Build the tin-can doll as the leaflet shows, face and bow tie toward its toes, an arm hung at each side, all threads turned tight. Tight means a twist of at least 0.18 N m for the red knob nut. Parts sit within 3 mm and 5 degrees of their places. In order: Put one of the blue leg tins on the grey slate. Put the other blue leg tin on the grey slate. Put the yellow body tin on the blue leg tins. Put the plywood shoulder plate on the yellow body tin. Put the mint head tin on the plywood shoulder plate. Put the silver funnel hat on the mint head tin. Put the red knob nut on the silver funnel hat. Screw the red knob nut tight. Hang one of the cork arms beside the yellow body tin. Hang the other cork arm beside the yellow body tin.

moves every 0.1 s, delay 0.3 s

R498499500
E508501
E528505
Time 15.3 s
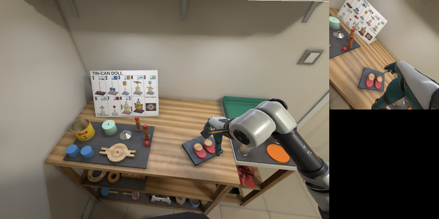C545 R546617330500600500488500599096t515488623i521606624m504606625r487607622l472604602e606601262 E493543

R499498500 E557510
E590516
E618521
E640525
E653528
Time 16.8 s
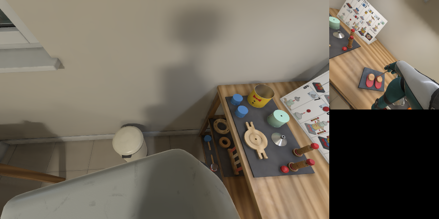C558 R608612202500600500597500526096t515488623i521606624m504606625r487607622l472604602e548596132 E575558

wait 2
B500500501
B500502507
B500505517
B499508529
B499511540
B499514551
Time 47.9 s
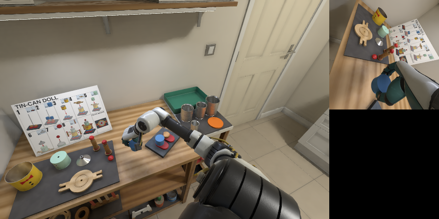C540 R463653366510598518402506519045t515516624i524575625m506576625r490543556l478541551e550611318 E449539

R509498498501497497500
R520497497501493493500
R535496497499489488500
R547496497496487485500
R554496497493488483500
R557496498491489483500
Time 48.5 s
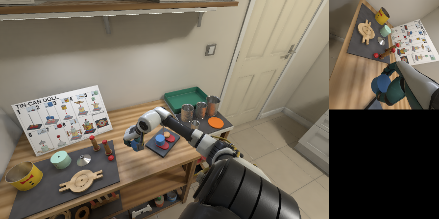C540 R468653365514597520402512513045t515516624i524575625m506576625r490543556l478541551e555607320 E449539

R558499498490489483500
R559504499490490483500
R558508503491494486500
R556510510492500489500
R552509521493510495500
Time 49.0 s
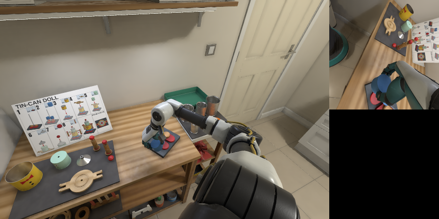C540 R497652364538592513409539489045t515516624i524575625m506576625r490543556l478541551e567591325 E449539

R544507532496519501500
R530502543500526508500
R513498549504530515500
R493496548507528520500
R477495543510524522500
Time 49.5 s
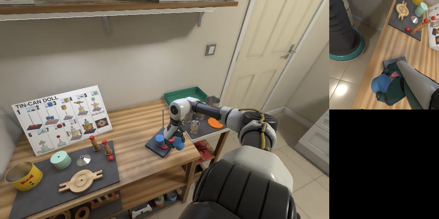C540 R523657374546588496411546496045t515516624i524575625m506576625r490543556l478541551e573580327 E449539

R466494533510518521500
R464493524509513518500
R470494514507508514500
R479495508505505509500
R489497503503502504500
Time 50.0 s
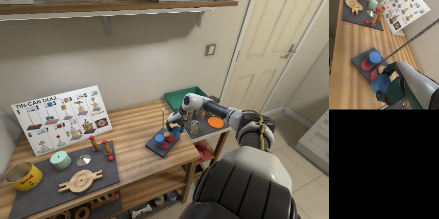C540 R515656395512599494408513538045t515516624i524575625m506576625r490543556l478541551e570586326 E449539

hold
R498498498501500501500
hold
hold
hold
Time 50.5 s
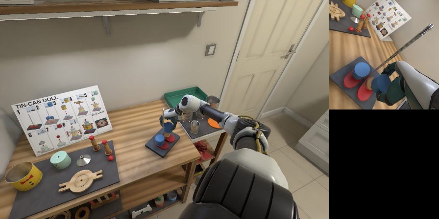C540 R507655399500600500410500544045t515516624i524575625m506576625r490543556l478541551e569589325 E449539

hold
Rt501529493m500484495
hold
hold
hold
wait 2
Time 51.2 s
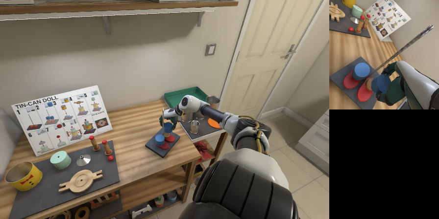C540 R507655399500600500410500544045t515516624i524575625m506576625r490543556l478541551e569589325 E449539

hold
R496501496
R492504493
R491509492
R494512495
R497515497499500500500
R499515498
R499514499
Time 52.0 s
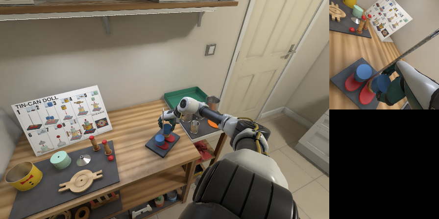C540 R505658397500600500410500544045t515516624i524575625m506576625r490543556l478541551e568592324 E449539

R499510499
R499505499
Rt503529493
hold
hold
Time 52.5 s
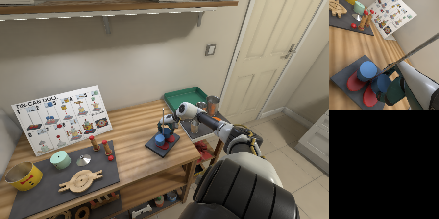C540 R504665396500600499410500544045t515516624i524575625m506576625r490543556l478541551e564597323 E449539

hold
R500499499
hold
R501499500
hold
R500499499
hold
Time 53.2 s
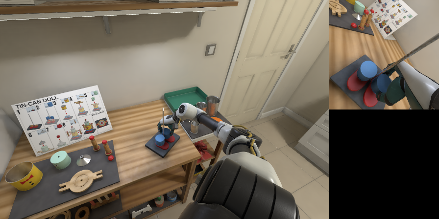C540 R504665396500600500410500544045t515515624i524575625m506575625r490543556l478541551e564597323 E449539

hold
Rt501515498i499493499m500492498
Rt500499500i500499500m500499500
Rt500498500i500502500m500502500
Rt500496500i500504500m500504500
Rt500491500i500511500m500511500r500499502l500499501
Rt500492500i500510500m500511500r500500504l500498505
Rt500496500i500506500m500506500r500499504
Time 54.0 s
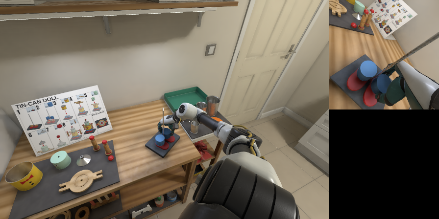C540 R505665396500600499410500544050t515512624i524577625m506578625r490543556l478541551e564597323 E449539

Rr500498506
R500492500t500502500r500498505
R501482501r500500503l501500502
R501475502r500500502
R501474502r500500502
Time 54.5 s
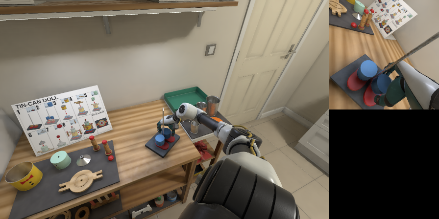C540 R505665396500600499410500544065t515506624i524586625m506587625r490541563l478539556e564597323 E449539

R501480501l500500502
hold
R500496499l500500502
hold
hold
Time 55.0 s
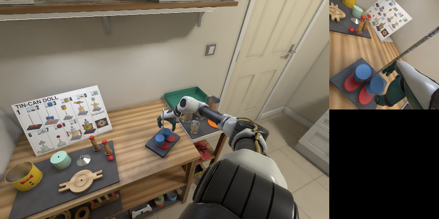C540 R505655398500600500410500544064t515507624i524586625m506586625r490541566l478539558e568590325 E449539

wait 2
Rt500495500i500507499m501503500r500499501
Rt499481498i499522494m500515498r499500513l501499506
Rt499469492i498531489m499529492r497523541l499506528
Rt501463483i497535483m498537485r496566546l495539545
Rt501473484i498524487m498527488r498583528l488577526
Rt500486489r500565502l490579498
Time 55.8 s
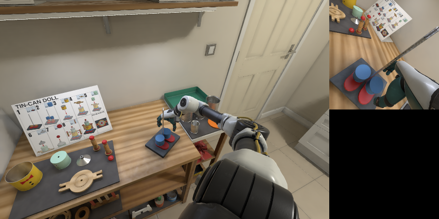C540 R505655398500600499410500544096t514491623i523605621m506600623r489541581l479538568e568590325 E449539

Rt500493494m500507495r502530491l496549481
Rt500498497i500501499m500504497r501513493l501517485
R499497499t500503503i500494505m500494505r500498504l504494506
R500492503501501500500t500512509i500488510m500489510r500492508l503492508
R500485508502501500500i500488510m500488510r500489509
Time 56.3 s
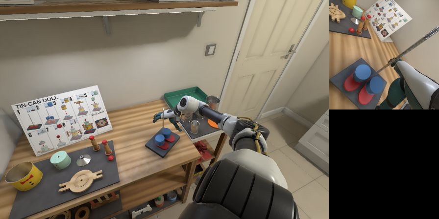C540 R505655398500600499410500544096t515464607i521629608m504629609r488625608l469622587e568590325 E449539

R500476515503501501500t500511508i500488508m500492506r500494504l501496504
R499469520504502501500t500506504m500494504r500495503l500497503
R499467521505502502500t500504502m500496502
R500469519505502502500t500502501i500500501m500499500
R500477514t500500499i500496502m500496501
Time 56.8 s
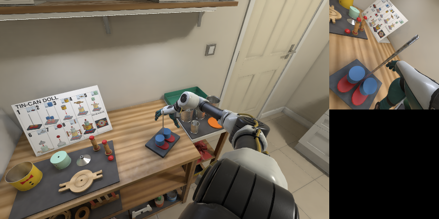C540 R505647404499600503411497545096t515478618i521614619m504616620r488616616l472613596e567587327 E449539

R500484508502501500500t500495497i500499500m500499500
R500492503502501500500t500501500i500499500m499500500
Rt500509503i500497501m500499500
Rt500502501i500501499m500501500
R499498498500500500500t500501500i500499500m500499500
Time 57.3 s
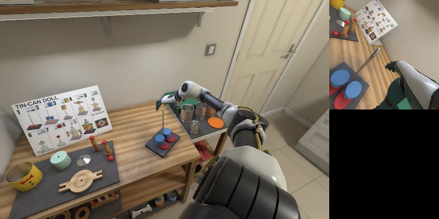C540 R505637411497600509412493547096t515477617i521611621m504613621r488614618l472611598e567583329 E449539

Rt500506502i500497501m500497501
Rt500499500i500503499m500501500 B500500504
R500499499t500504501i500501500m500499500 B500500515
Rt500495499i500504499m500502500 B500500530
B500500546
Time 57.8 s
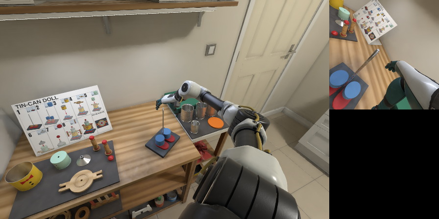C540 R505637411497600509412493547096t515486620i521609621m504611622r488614618l472611598e567583329 E449539

B500500558
B500500565
B500500568
B500500568
B500500563
